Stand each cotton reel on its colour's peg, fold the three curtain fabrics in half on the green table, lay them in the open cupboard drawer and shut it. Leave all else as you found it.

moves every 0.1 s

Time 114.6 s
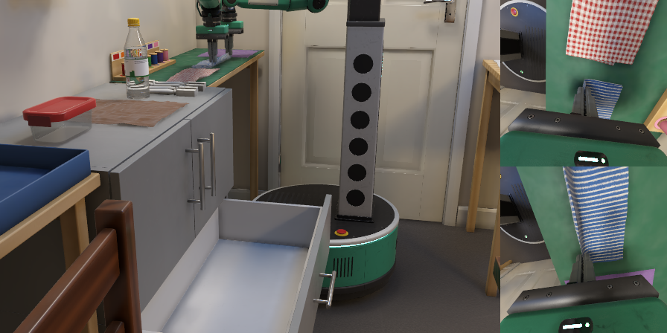C518 R479574825500600500402500520002e566520859 L466574777500600500402500520002e472499686

R511508497 L510508498
R509506498 L509507498
R507504498 L507504498
R505503498 L505503498
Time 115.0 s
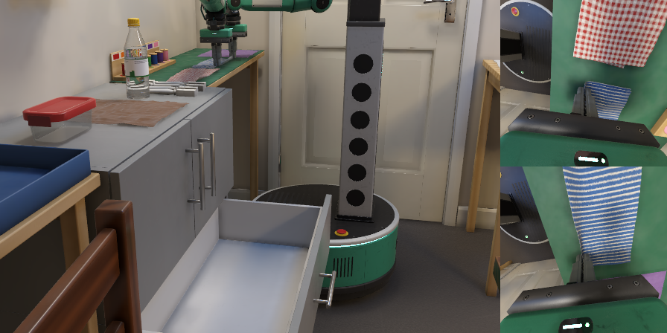C518 R482577825500600500402500520002e569520859 L470577777500600501402500520002e474500686

R503501499 L503501499
L502500499
hold
hold
R501499499500500500510 L502499499500500500510
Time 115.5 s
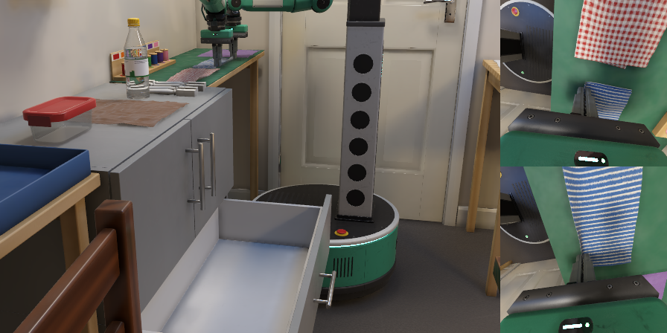C518 R483577825500600500402500520002e570520859 L470577777500600501402500520002e474501686

R502499499500500500519 L502499499500500500519
R504499498 L504499499
R506499498500500500509 L506499499500500500510
R507500498 L507500498
